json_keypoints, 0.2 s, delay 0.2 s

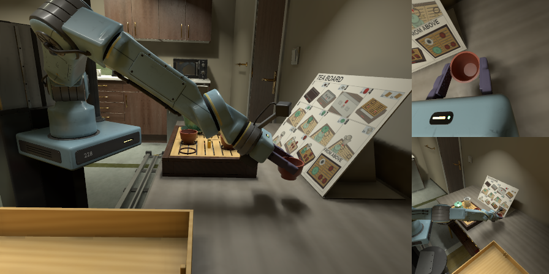R 808 -63 908, 84 22 -50, 26 -97 0, 51. Base. Camera 855 -548 1098, -42 86 -28, 89 45 3
{"arm": {"points": [707.8, -89.8, 967.4, 799.3, -29.0, 907.4, 817.6, -97.6, 907.7]}, "base": [0.0, 0.0, 0.000]}

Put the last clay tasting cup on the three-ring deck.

{"arm": {"points": [638.0, -103.2, 976.2, 709.3, -21.9, 915.4, 742.2, -74.3, 915.4]}, "base": [-0.1, 0.1, 0.000]}
